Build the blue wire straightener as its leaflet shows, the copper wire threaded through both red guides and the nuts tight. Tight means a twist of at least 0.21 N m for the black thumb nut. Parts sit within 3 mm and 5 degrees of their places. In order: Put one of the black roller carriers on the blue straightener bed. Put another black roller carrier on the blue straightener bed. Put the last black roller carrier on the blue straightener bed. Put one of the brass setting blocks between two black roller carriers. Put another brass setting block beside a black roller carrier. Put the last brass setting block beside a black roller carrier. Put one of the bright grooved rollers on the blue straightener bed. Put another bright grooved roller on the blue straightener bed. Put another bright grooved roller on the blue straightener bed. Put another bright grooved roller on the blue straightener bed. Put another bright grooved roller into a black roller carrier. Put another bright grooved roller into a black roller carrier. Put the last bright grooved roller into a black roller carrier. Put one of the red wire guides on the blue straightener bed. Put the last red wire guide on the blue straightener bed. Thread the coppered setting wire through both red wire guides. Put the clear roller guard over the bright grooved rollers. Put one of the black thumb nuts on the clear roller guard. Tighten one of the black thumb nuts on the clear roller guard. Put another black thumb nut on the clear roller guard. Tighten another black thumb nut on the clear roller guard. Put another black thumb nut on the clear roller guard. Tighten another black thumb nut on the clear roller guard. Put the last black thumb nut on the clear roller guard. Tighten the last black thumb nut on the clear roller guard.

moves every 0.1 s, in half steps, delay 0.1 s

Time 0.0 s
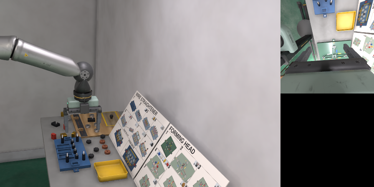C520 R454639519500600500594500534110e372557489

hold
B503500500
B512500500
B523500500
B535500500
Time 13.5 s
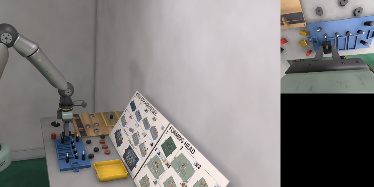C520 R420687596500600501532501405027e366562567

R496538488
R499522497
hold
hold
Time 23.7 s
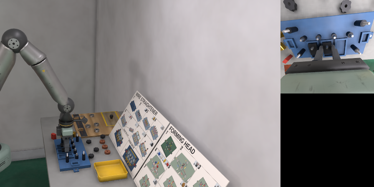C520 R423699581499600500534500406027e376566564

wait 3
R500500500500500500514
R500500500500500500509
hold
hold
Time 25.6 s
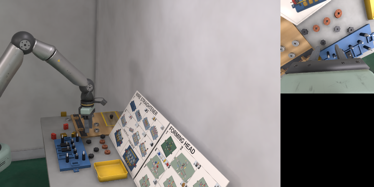C520 R449684611507599492486493401051e380572582

R582500599498534488504
R585500598500534489500
R583502597500534489503
R578502589500530489500
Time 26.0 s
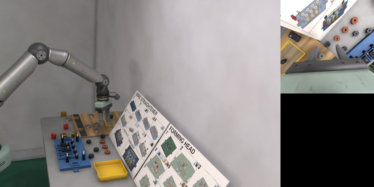C520 R467684633512599487460493409058e391587598

R571502584500528489500
R563506572500526489500
R555516560500524489504
R538526540501520492500
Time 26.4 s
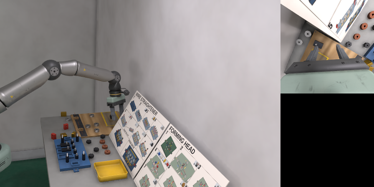C520 R483685652516597483440496420061e400610611

R520536519500516494500
R508528506502510496500
R504514502501504498500
hold
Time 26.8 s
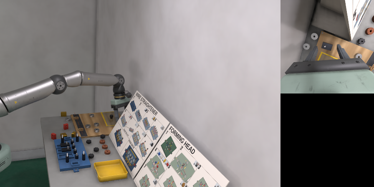C520 R488691658518597482430499428065e405627615

hold
R500502500
R500512500
R499524502501502498500
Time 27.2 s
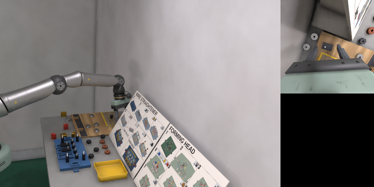C520 R488692658518597482430500429065e405627615

R499534502
R500536500
R501530498
R500518500
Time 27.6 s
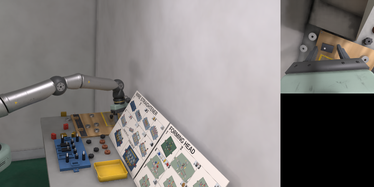C520 R488699658519596482429500429065e405629616

hold
R500502500
R500500500500500500465
hold
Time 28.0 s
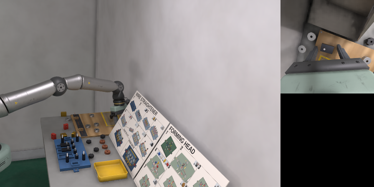C520 R488700658519596482429500429062e405630616

hold
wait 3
R502500501500500500515
hold
hold
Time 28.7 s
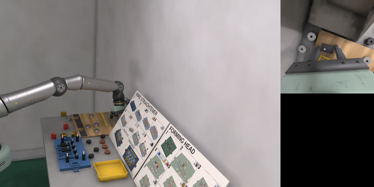C520 R488700658519596482429500429058e405630616

hold
R500490500
R500472500
R500460500
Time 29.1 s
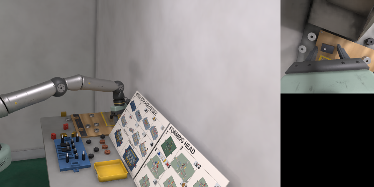C520 R488700658519596481429500429065e405630616

R500458500
R500470500
R500486500
hold
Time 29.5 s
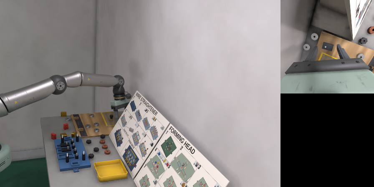C520 R488691658519596482429500429065e404627615

hold
hold
R498514499500498500500
R499528497
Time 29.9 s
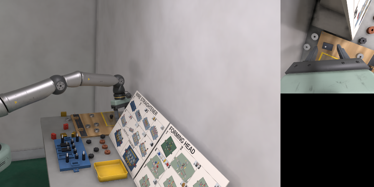C520 R488691658519596482429500429065e404627615

R500534500
R500536500
R500528500
R500518500
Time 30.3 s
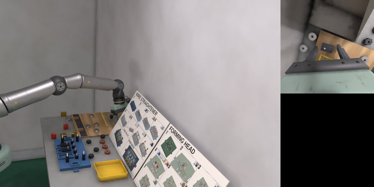C520 R488699658519596482430500429065e404629616

R500508500
hold
hold
R500500500500500500465
hold
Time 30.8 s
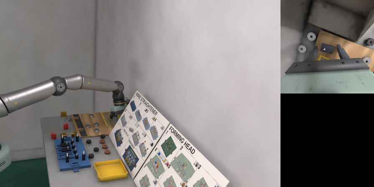C520 R488700658519596482430500429065e405629616

hold
hold
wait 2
R500500500502500501515
hold
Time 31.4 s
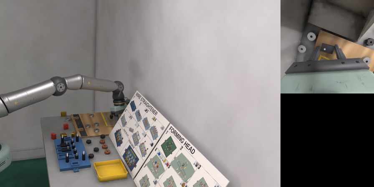C520 R488700658519596482430500429050e405630616

R500500500500500500500
hold
R500490500
R500472500
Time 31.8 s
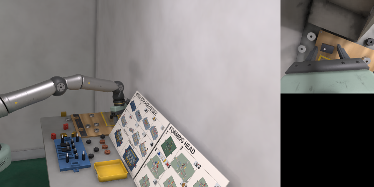C520 R488700658518597482430500429065e405629616

R500460500
R500458500
R502468501
hold
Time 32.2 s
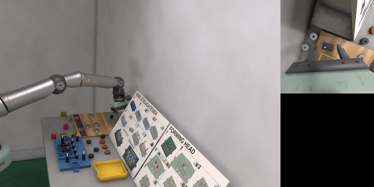C520 R488693658519597482430500429065e404627615

hold
hold
hold
R498512499
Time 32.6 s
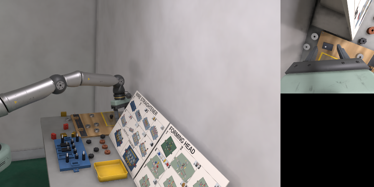C520 R488691658518597482430500429065e404627615

R499526497
R500534500
R500536500
R500528500
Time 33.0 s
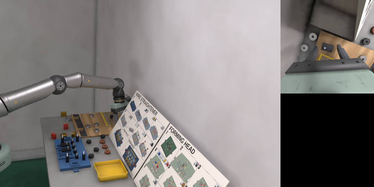C520 R488696657518597482430500429065e404628615

R498518499
R500508500
hold
hold
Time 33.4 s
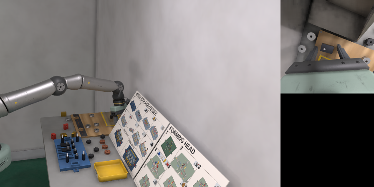C520 R488700657518597482430500429065e404629616

R500500500500500500465
hold
hold
hold
